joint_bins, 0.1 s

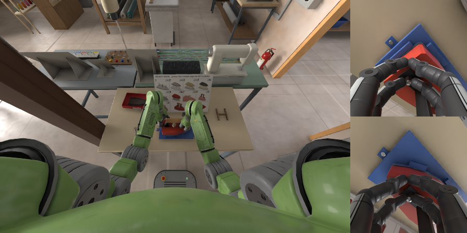R joints -17 -16 41 82 138 126 16, 444 -75 89, 8 8 -99, -73 68 0, 0, tips 18 -8 145, 18 6 145, -18 11 146, -18 -11 146. L joints -12 -4 38 70 134 138 -82, 468 86 89, -9 -9 -99, 73 -68 0, 0, tips 18 5 146, 18 -7 146, -18 -11 147, -18 12 147. Torso joints 848. Base. Head 0 60. Camera 99 0 827, 50 0 -87, 0 -100 0

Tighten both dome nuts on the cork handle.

127 128 127 129 126 129 140 0 128 128 128 128 130 129 128 129 129 128 127 129 127 129 129 125 127 128 117 0 128 129 128 128 126 129 128 127 128 128 129 128 128 128 128 128 128 128
